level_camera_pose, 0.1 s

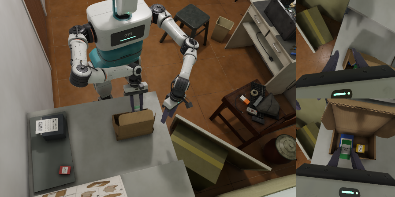R 82 1201 595, 14 86 -49, -97 1 -26, 38. L 239 1118 516, -8 97 -23, -71 -22 -67, 55. Base. Camera 2144, 11 87 49, 99 -12 0
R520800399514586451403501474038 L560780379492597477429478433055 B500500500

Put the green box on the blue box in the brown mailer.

R522805393514586451404501473028
